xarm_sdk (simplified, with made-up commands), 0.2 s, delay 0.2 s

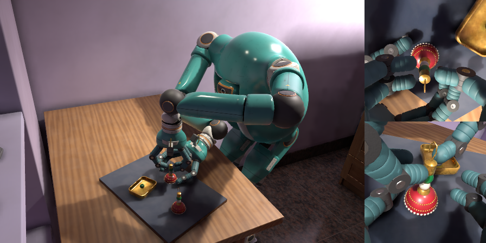R 536 246 37, 91 24 -33, 32 -92 22, 65, tips 0 -39 146, 12 49 146, -12 38 146. L 542 253 62, 0 0 -100, 84 -55 0, 19, tips 0 19 129, 12 -17 130, -12 -18 130. Base. Camera 902 924 663, -44 -75 -49, -87 49 4
right.set_servo_cartesian([535.9, 245.6, 36.8, 146.3, -66.4, 50.7])
right.set_gripper_position(439)
right.move_thumb(0.0, -38.6, 145.9)
right.move_index(11.5, 49.5, 146.5)
right.move_middle(-11.5, 37.7, 146.4)
left.set_servo_cartesian([542.4, 252.9, 62.4, 179.8, 0.0, 56.9])
left.set_gripper_position(126)
left.move_thumb(0.0, 18.6, 129.2)
left.move_index(11.5, -16.8, 130.5)
left.move_middle(-11.5, -17.6, 130.4)
base.move(0.0, 0.0, 0.0)

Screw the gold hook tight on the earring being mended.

right.set_servo_cartesian([535.8, 245.7, 36.7, 146.3, -66.4, 50.7])
right.set_gripper_position(405)
right.move_thumb(0.0, -38.9, 145.9)
right.move_index(11.5, 38.3, 146.5)
right.move_middle(-11.5, 38.5, 147.0)
left.set_servo_cartesian([542.4, 252.8, 62.3, 179.8, 0.0, 56.9])
left.set_gripper_position(127)
left.move_thumb(0.0, 18.7, 129.1)
left.move_index(11.5, -16.1, 129.8)
left.move_middle(-11.5, -17.7, 130.3)
